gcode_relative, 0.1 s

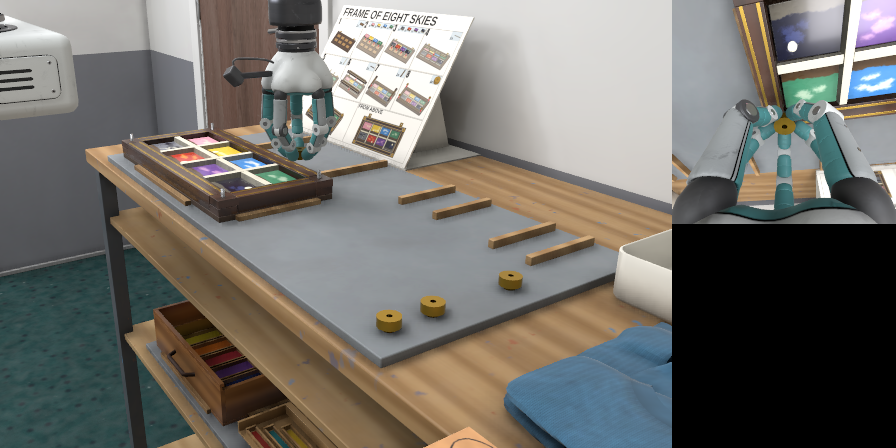R 521 55 92, 0 -1 -100, 89 45 0, 21, tips 0 -18 146, 17 -6 146, 12 16 146, -11 15 146, -17 -5 146. Base. Camera -13 -855 369, 51 78 -36, 83 -55 0

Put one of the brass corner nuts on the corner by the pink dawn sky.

G91 G1 X1.1 Y23.5 Z0.1 A-0.1 B-0.1 C11.4 S7.0
